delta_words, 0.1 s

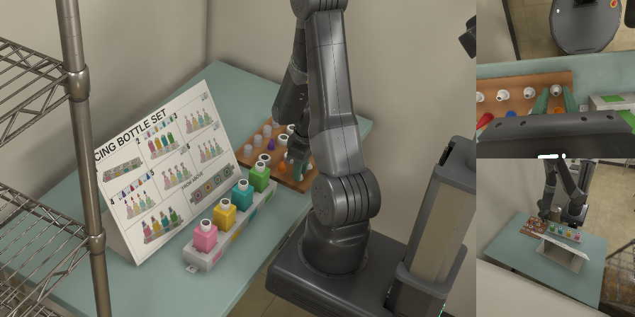R 246 1207 1347, 0 100 0, -53 0 -85, 28. Base. Camera 1242, 4 65 76, 100 -6 0

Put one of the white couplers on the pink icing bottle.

R down 1 tipaway 0 B500500500
